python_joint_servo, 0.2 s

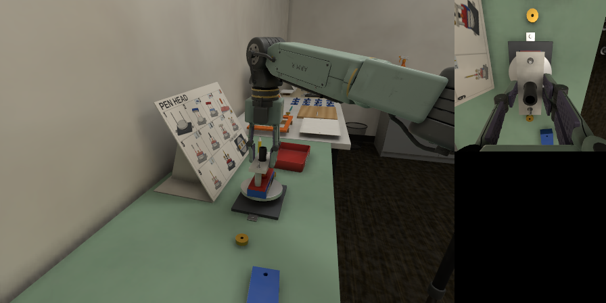R joints -44 105 79 96 74 99 49, 730 -54 928, 0 0 -100, -97 25 0, 41. Torso joints 590. Camera 761 541 1186, 9 -92 -38, -100 -9 -2
arm.servo_j([-0.769, 1.829, 1.376, 1.682, 1.291, 1.730, 0.864])
arm.gripper.move(0.041)
torso.move(0.590)

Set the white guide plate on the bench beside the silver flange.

arm.servo_j([-0.764, 1.852, 1.354, 1.659, 1.268, 1.754, 0.871])
arm.gripper.move(0.032)
